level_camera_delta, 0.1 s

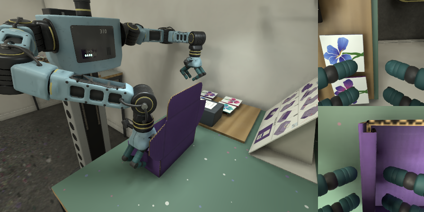R -37 396 378, 0 100 -1, 62 0 78, 26, tips 19 -22 108, 19 20 107, -19 20 107, -19 -21 109. L 191 276 864, -1 100 -1, -75 0 66, 28, tips 19 22 109, 19 -22 109, -19 -22 109, -19 22 109. Base. Camera 416, 1 45 89, 100 -3 0

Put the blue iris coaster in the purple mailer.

R497455496500500500503t500499500i500502501m500502501r500499500 L506498508501495499501t500500500i500500499m500500500r500500500 B500500500
